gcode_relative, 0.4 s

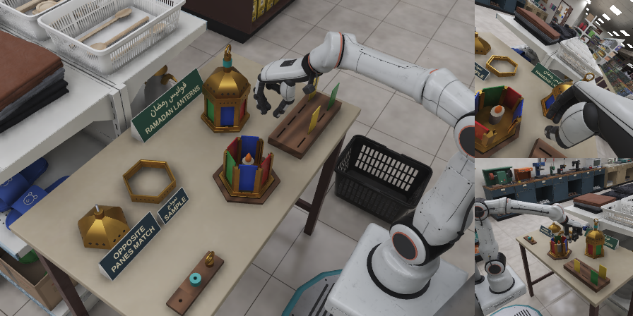R 573 -139 180, 4 1 -100, 100 4 4, 14, tips 21 49 177, 34 84 178, 9 84 178, -14 57 94, -31 56 84. Base. Camera 155 743 1059, 34 -57 -75, -83 -56 5

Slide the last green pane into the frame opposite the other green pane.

G91 G1 X-26.7 Y-94.0 Z-4.5 A-0.1 B0.8 C-0.7 S14.3
